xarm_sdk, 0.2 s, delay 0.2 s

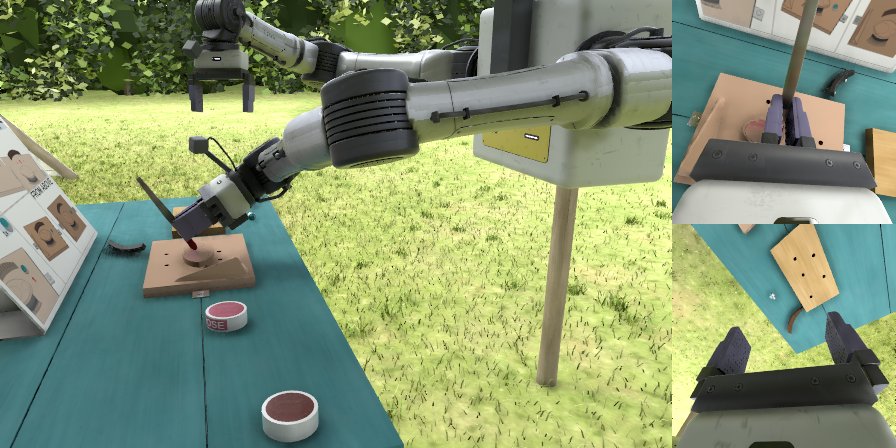R 555 -296 238, 6 13 -99, 92 -38 1, 94. L 639 -44 70, 86 11 -50, 11 -99 -2, 9. Base. Camera 601 846 330, -22 -93 -29, -97 24 -1
right.set_servo_cartesian([554.9, -295.7, 237.8, 179.6, -8.0, 67.6])
right.set_gripper_position(850)
left.set_servo_cartesian([639.1, -44.1, 70.0, -177.9, -59.8, 4.6])
left.set_gripper_position(77)
base.move(0.0, 0.0, 0.0)

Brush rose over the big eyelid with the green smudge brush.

right.set_servo_cartesian([554.5, -296.7, 237.9, 179.6, -7.9, 67.6])
left.set_servo_cartesian([639.2, -56.1, 68.5, -179.6, -59.8, 5.8])
left.set_gripper_position(0)
